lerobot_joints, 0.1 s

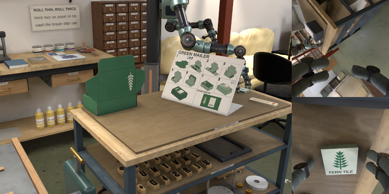R joints 12 24 75 17 -78 -56, 508 -443 30, 16 -13 -98, 63 78 0, 91, tips 0 -55 146, 12 54 147, -12 54 147. L joints -21 30 124 74 -67 -92, 368 143 194, 27 -77 -58, 32 64 -70, 34, tips 0 26 129, 12 -25 130, -12 -25 130. Torso joints 911. Base. Camera 178 -2381 636, -13 93 -33, 99 14 0
{"right_j1.pos": 11.5, "right_j2.pos": 24.1, "right_j3.pos": 75.1, "right_j4.pos": 17.1, "right_j5.pos": -77.8, "right_j6.pos": -56.0, "right_grip.pos": 72, "right_thumb_x.pos": 0.0, "right_thumb_y.pos": -54.7, "right_thumb_z.pos": 145.7, "right_index_x.pos": 11.5, "right_index_y.pos": 53.7, "right_index_z.pos": 146.8, "right_middle_x.pos": -11.5, "right_middle_y.pos": 53.7, "right_middle_z.pos": 146.8, "left_j1.pos": -21.4, "left_j2.pos": 30.2, "left_j3.pos": 124.0, "left_j4.pos": 73.9, "left_j5.pos": -67.2, "left_j6.pos": -91.5, "left_grip.pos": 27, "left_thumb_x.pos": 0.0, "left_thumb_y.pos": 25.9, "left_thumb_z.pos": 129.4, "left_index_x.pos": 11.5, "left_index_y.pos": -25.0, "left_index_z.pos": 130.5, "left_middle_x.pos": -11.5, "left_middle_y.pos": -25.2, "left_middle_z.pos": 130.5, "t1.pos": 910.6, "forward.pos": 0.0, "left.pos": 0.0, "turn_left.pos": 0.0}

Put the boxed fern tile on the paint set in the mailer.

{"right_j1.pos": 11.5, "right_j2.pos": 24.1, "right_j3.pos": 75.1, "right_j4.pos": 17.1, "right_j5.pos": -77.8, "right_j6.pos": -56.0, "right_grip.pos": 63, "right_thumb_x.pos": 0.0, "right_thumb_y.pos": -44.8, "right_thumb_z.pos": 145.7, "right_index_x.pos": 11.5, "right_index_y.pos": 45.7, "right_index_z.pos": 146.8, "right_middle_x.pos": -11.5, "right_middle_y.pos": 45.7, "right_middle_z.pos": 146.8, "left_j1.pos": -21.4, "left_j2.pos": 30.2, "left_j3.pos": 124.0, "left_j4.pos": 73.9, "left_j5.pos": -67.3, "left_j6.pos": -91.5, "left_grip.pos": 27, "left_thumb_x.pos": 0.0, "left_thumb_y.pos": 25.8, "left_thumb_z.pos": 129.4, "left_index_x.pos": 11.5, "left_index_y.pos": -25.1, "left_index_z.pos": 130.7, "left_middle_x.pos": -11.5, "left_middle_y.pos": -25.5, "left_middle_z.pos": 130.1, "t1.pos": 910.6, "forward.pos": 0.1, "left.pos": 0.0, "turn_left.pos": 0.0}
